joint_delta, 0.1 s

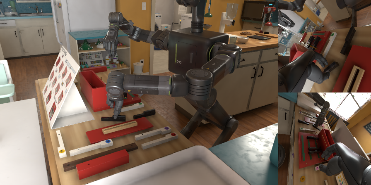R joints -32 86 65 124 109 -79 -8, 338 -340 1072, 1 0 -100, 74 67 0, 22, tips 15 29 124, 23 66 126, 6 65 126, -10 40 66, -21 39 60. L joints 87 20 -85 63 120 -78 -92, 533 34 907, 14 -10 -99, 59 81 0, 23, tips 14 -28 124, 24 -65 125, 6 -66 125, -10 -40 66, -21 -39 59. Torso joints 263. Base. Camera 940 802 1416, -52 -75 -42, -82 57 1

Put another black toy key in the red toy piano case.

R500500500500500500500501t500500501r500500500l500500500 L490499500497494506493500t500500500i500500500m500500500r500500500l500500500
